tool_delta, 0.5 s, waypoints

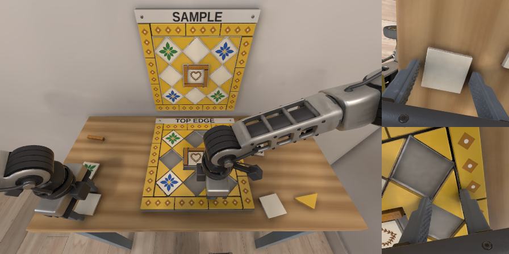R 58 468 181, 0 100 0, 0 0 -100, 38. L -290 484 145, 0 100 0, 9 0 100, 66. Base. Head -1 49. Camera 503, 0 75 66, 100 0 0

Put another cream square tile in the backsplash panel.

R502501490500500500530 L497502485500500501478 B500500500 E500500
